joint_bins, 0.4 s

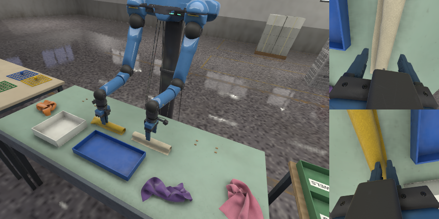R joints -4 22 66 0 -88 -86, 566 -183 60, 0 0 -100, 100 0 0, 14. L joints -5 16 79 0 -95 -85, 536 176 84, 0 0 -100, -100 1 0, 70. Torso joints 790. Base. Camera 1198 520 824, -75 -31 -58, -43 90 8

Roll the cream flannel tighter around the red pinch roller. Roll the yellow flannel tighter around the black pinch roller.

127 112 155 128 117 129 38 128 128 128 128 128 128 189 128 128 128 128
